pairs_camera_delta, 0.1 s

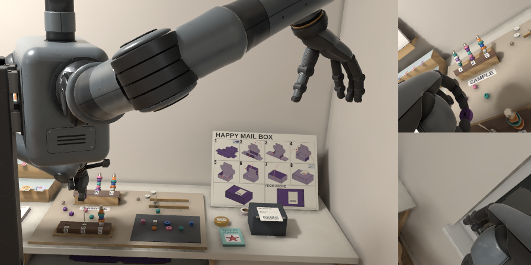R 242 -75 912, -5 96 28, 91 -7 40, 96, tips 17 -13 122, 29 106 123, 6 107 125, -18 107 121. L -382 214 1509, -4 96 28, 29 28 -91, 6, tips 17 -30 107, 25 -60 109, 6 -45 63, -14 -43 57. Base. Camera 782, 5 -96 -28

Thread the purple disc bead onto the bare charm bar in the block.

R: position x=+1 y=+2 z=-3 rotation rx=+0.1 ry=+0.0 rz=+0.1 thumb thumb_x=+0 thumb_y=+0 thumb_z=+0 | L: position x=+1 y=+1 z=-2 grip=-4 thumb thumb_x=+1 thumb_y=-2 thumb_z=-1 index index_x=+0 index_y=+3 index_z=-1 middle middle_x=+0 middle_y=+0 middle_z=+2 ring ring_x=+0 ring_y=+0 ring_z=+0 | base forward=+0 left=+0 turn_left=+0.0
